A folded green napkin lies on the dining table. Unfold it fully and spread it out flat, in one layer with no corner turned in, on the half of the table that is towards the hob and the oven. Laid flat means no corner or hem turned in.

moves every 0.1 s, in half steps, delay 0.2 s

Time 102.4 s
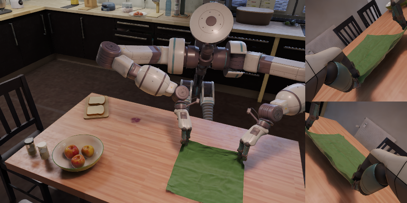C530 R548714504500599485502485401000t521552653i531563655m508556651e444621570 L617714477489599489569516571000t521447653i531434655m505440654e739642559

hold
R501504502500498500500 L501506502501502497500
R503510503503496501500 L501510504501504497500
R504518507506494500500 L502518506503506495500
R504522507508492499500 L504522505504508494500
R505526509509492501500e499512496 L502526508506510494500
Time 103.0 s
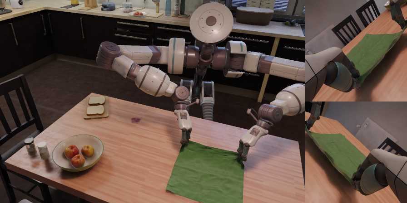C530 R548715505500599486504486401000t521552653i531563655m508556651e444621570 L618715478490599490570514570000t521447653i531434655m505440654e738642559

R505528509509490501500 L503528510506510494500
R505528509509490501500 L503528510506510492500
R504524507508492499500 L504526507506508492500
R504518507506494500500 L502518506504506494500
R502514506506494500500 L502514506503506497500
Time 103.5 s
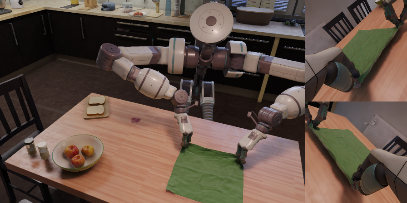C530 R550722507500600493511493401000t521552653i531563655m508556651e444623569 L619722480495600495576506565000t521447653i531434655m505440654e737643557

R501508504 L501508504
hold
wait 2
Rt505534483i497475488m499495497 Lt505466483i497524489m501510494
Rt503514493i499492496m498506501 Lt502487493i498508495m501497498
Rt501490499i499512499m498522504 Lt501511499i498486500m501487499
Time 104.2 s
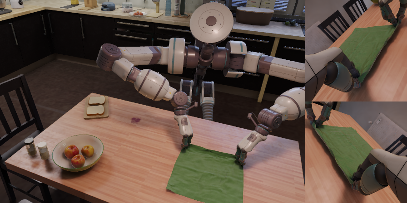C530 R550724508501600496514496401000t521552653i531563655m508556651e444624569 L619724481497600497578504563000t521447653i531434655m505440654e736643556

Rt501481501i500519500m500524505 Lt500521501i498483500m500479501
Rt501477502i498522500m499517503 Lt500525502i499483500m501480501
Rt500486501i499512500m499509500 Lt499514501i500492500
Rt500496500i499503500 Lt500504500i500498500m501496501
Ri500498500 Lt500499500i500501500
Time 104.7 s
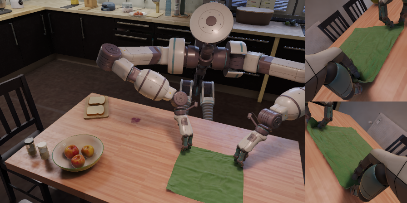C530 R550724508501600496514496401028t522533653i530584655m506579654e444624569 L619724481497600497578504563029t521467654i530416655m506418654e736643556

Lm500501500
hold
R499500504 L503500501
R499500509 L508500504
R494500515 L513500508e505494509
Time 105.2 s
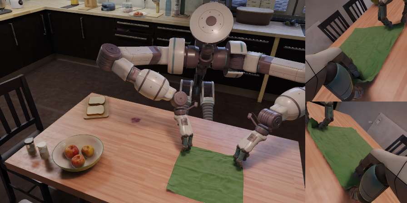C530 R550724508501600496514496401030t522532653i530583655m505583654e444624569 L619724481497600497578504562031t521468654i530416655m506417654e736643556

R492500520 L520500510
R489500525 L525498513
R488500529 L528500514502498499500
R489500531503500501500 L528500514
R487500532 L530500515
